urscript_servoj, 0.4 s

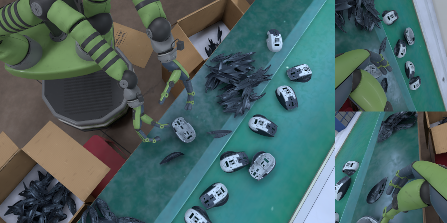R joints -84 76 -43 73 -12 23 150, 556 446 825, 41 74 -53, 69 -63 -36, 50, tips 15 8 146, 23 73 144, 6 73 143. L joints 23 -18 -7 128 -9 12 106, 511 506 1013, 92 -26 -28, 2 -70 71, 118, tips 15 27 141, 23 -110 144, 6 -110 144. Torso joints 283. Camera 799 441 1850, -30 4 -95, 13 99 0
servoj([-1.4727, 1.3309, -0.7543, 1.2827, -0.2116, 0.4057, 2.6140]) # right
rq_move(148) # right
set_thumb([0.015, 0.008, 0.146]) # right
set_index([0.023, 0.073, 0.144]) # right
set_middle([0.006, 0.073, 0.143]) # right
servoj([0.3932, -0.3070, -0.1271, 2.2318, -0.1545, 0.2132, 1.8508]) # left
rq_move(0) # left
set_thumb([0.015, 0.027, 0.141]) # left
set_index([0.023, -0.110, 0.144]) # left
set_middle([0.006, -0.110, 0.144]) # left
set_torso([0.283])

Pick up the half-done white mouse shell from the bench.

servoj([-1.4525, 1.3633, -0.7459, 1.2187, -0.2060, 0.4335, 2.6142]) # right
rq_move(166) # right
set_thumb([0.015, 0.013, 0.146]) # right
set_index([0.023, 0.068, 0.144]) # right
set_middle([0.006, 0.068, 0.143]) # right
servoj([0.3957, -0.3093, -0.1235, 2.2321, -0.1553, 0.2155, 1.8530]) # left
